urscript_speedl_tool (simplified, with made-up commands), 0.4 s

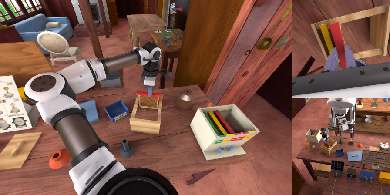R 21 425 467, 0 100 0, -15 0 -99, 18. Base. Camera 599, 0 70 71, 100 0 0

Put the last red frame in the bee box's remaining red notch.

speedl(in_tool([0.061, 0.016, -0.211, 0.00, 0.00, 0.17]), a=5)
rq_move(226)
set_base([0.000, 0.000, 0.000])
